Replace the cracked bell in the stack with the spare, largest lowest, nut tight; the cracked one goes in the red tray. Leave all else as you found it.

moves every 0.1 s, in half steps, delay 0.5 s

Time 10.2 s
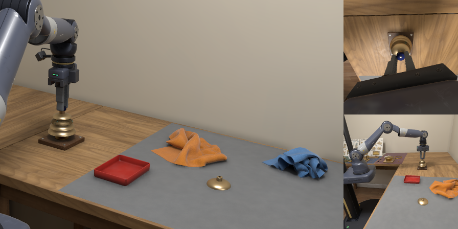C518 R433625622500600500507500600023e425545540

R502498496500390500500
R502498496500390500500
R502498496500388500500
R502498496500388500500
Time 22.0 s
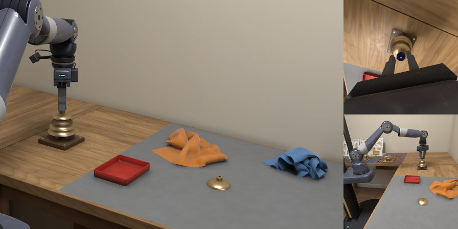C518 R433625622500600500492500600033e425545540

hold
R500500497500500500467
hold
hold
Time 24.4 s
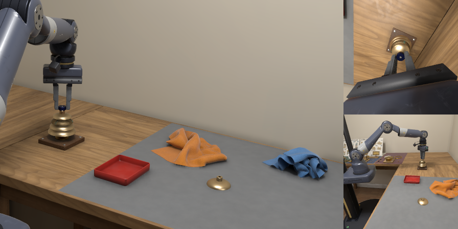C518 R433625622500600500406500467023e425545540

R500498497500390500500
R500498497500388500500
R500498497500388500500
R500498497500388500500
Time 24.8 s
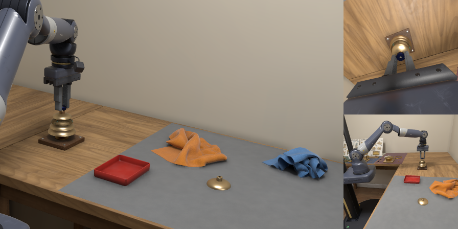C518 R433625622500600500462500408023e425545540

R502498499500390500500
R502498499500398500500
R502498499500438500500
R502498499500478500500
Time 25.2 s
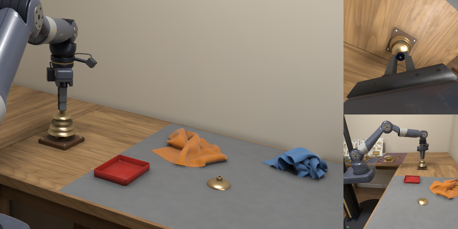C518 R433625622500600500542500409023e425545540

hold
hold
R500498497500500500510
hold
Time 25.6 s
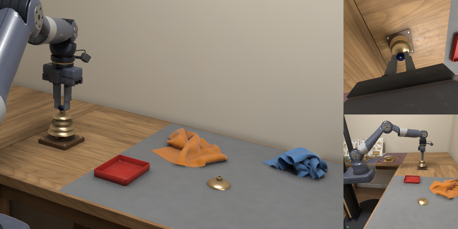C518 R433625622500600500593500464023e425545540

hold
hold
R502498499500508500500
R502498499500546500500
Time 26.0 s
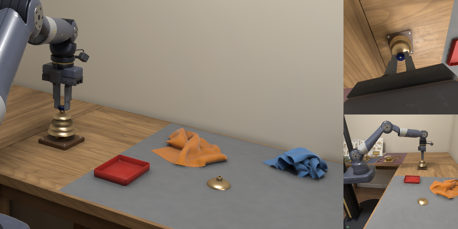C518 R433625622500600500595500468023e425545540

R500498497500588500500
R500498497500606500500
R502498499500608500500
R502498499500610500500
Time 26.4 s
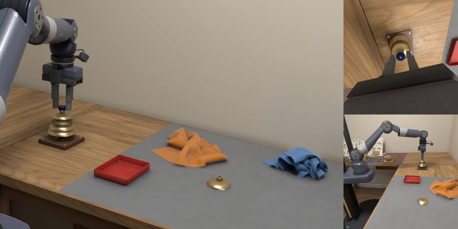C518 R433625622500600500595500467033e425545540

R500498497500610500500
R500498497500610500500
R500498497500610500500
R502498499500612500500
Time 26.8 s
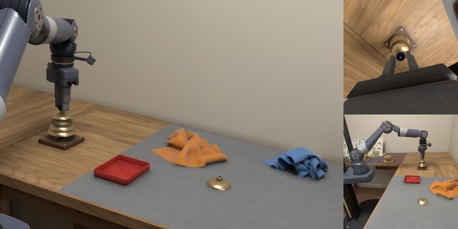C518 R433625622500600500556500417033e425545540

R502498499500610500500
R500500497499610498500
R500500497500610500500
R499498498500610500500
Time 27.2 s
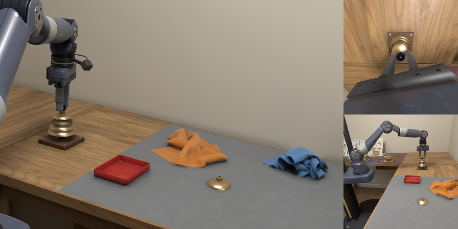C518 R433625622500600500476500403033e425545540

R500496497500610500500
R500498497500612500500
R502498499500610500500
R502498499500608500500
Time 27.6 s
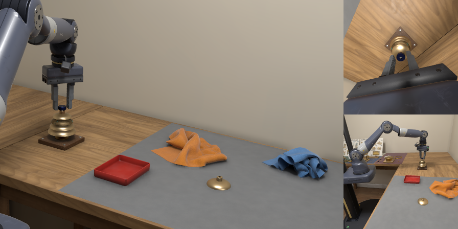C518 R433625622500600500412500453033e425545540

R502500499500610500500
R500498497500610500500
R500498497500610500500
R500498497500610500500
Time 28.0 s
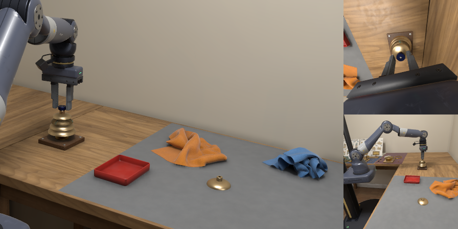C518 R433625622500600500406500534033e425545540

R502500499500610500500
R502498499500610500500
R502498499500602500500
R500498497502564499500
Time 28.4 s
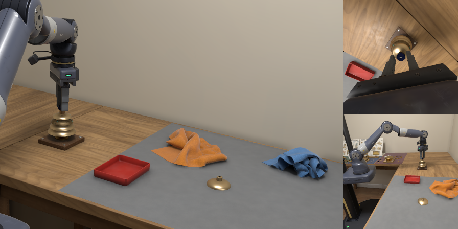C518 R433625622500600500462500592033e425545540

hold
R499498498500504500500
hold
hold
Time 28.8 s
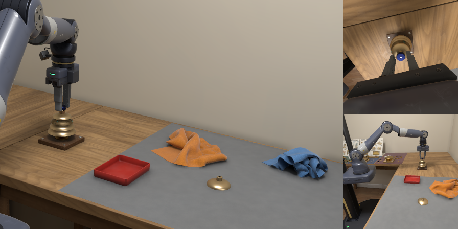C518 R433625622500600500542501591033e425545540

R502498499500498500467
hold
hold
R500498497
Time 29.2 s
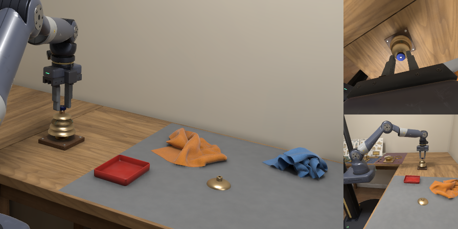C518 R433625622500600500559500581033e425545540

R500498497500492500500
R500498497500454500500
R500498497501412502500
R500498497501394502500
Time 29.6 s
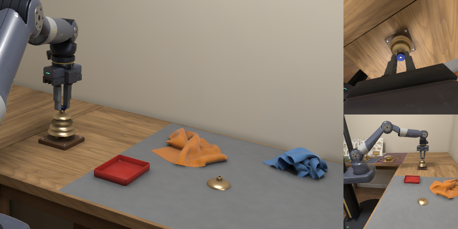C518 R433625622500600500558500581023e425545540

R500498497500390500500
R500498497500390500500
R500498497501388502500
R500498497501392502500
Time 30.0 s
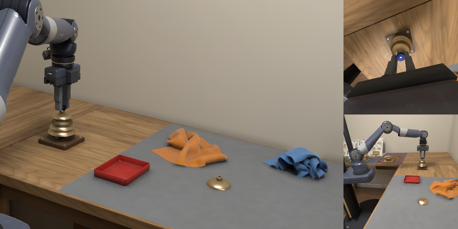C518 R433625622500600500537500593023e425545540

R500498497500390500500
R500498497500390500500
R500498497500388500500
R500498497500388500500
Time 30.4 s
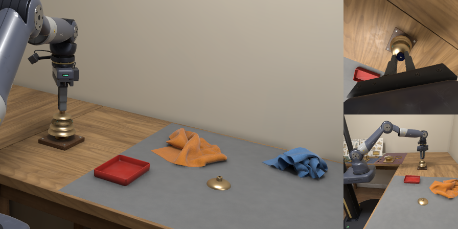C518 R433625622500600500456500590023e425545540

R500498497501392502500
R500498497501392502500
R500498497500390500500
R500498497500388500500
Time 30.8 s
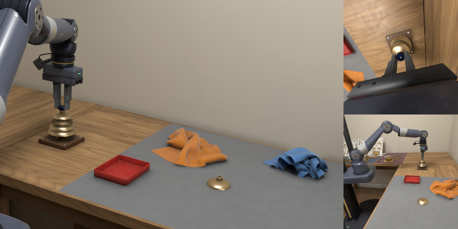C518 R433625622500600500404500528023e425545540

R500498497500390500500
R500498497500390500500
R500498497500390500500
R500498497500388500500
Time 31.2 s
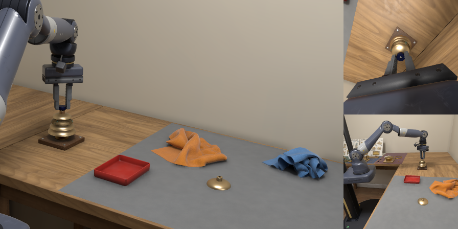C518 R433625622500600500414500448023e425545540

R500498497500390500500
R500498497500388500500
R500498497500390500500
R500498497500390500500
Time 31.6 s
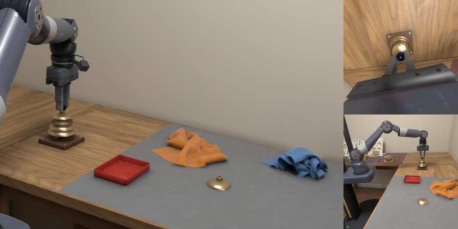C518 R433625622500600500481500402023e425545540

R500498497498398501500
R500498497498434501500
hold
hold
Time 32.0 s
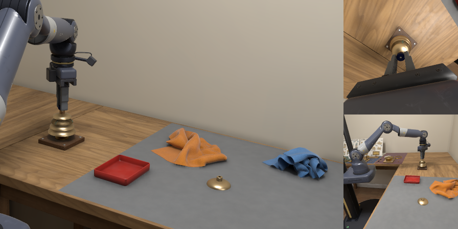C518 R433625622500600500561500420023e425545540

hold
R500498497500500500511
hold
hold
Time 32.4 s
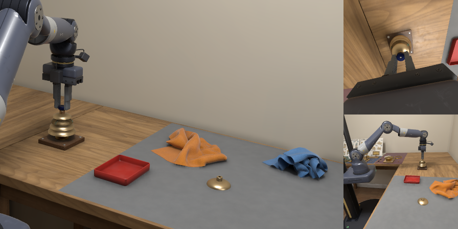C518 R433625622500600500595500468023e425545540

hold
R502498499500524500500
R502498499500570500500
R502498499500600500500
R500498497502610499500
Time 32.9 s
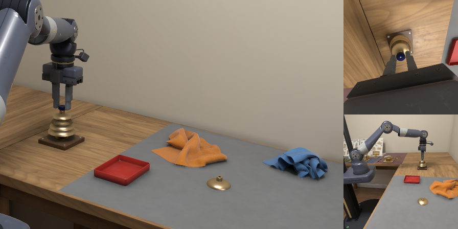C518 R433625622500600500595500468033e425545540

R500498497502610499500
R500498497500610500500
R502498499500610500500
R502498499500612500500
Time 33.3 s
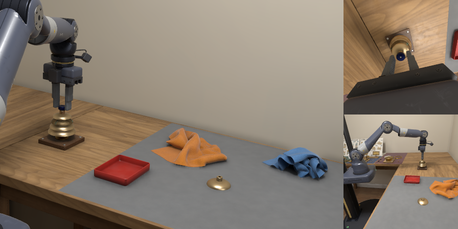C518 R433624622500600499585500447034e425545540

R500498497500610500500
R500498497500610500500
R500498497500610500500
R500498497500610500500
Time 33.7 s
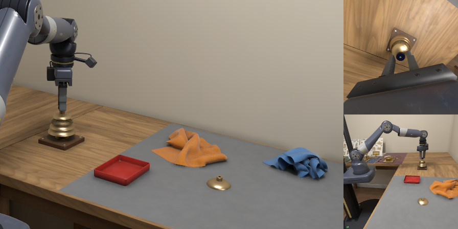C518 R433624622500600500518500402034e425545540

R502498499500610500500
R502498499500610500500
R500500497500610500500
R500498497500610500500
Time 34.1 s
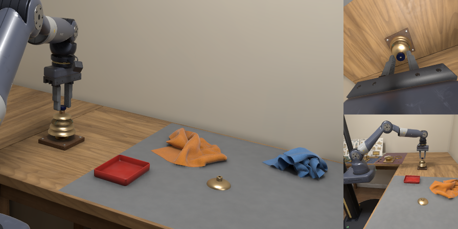C518 R433624622500600500439500421034e425545540

R499498498500610500500
R502498499500610500500
R502498499500610500500
R502498499500610500500
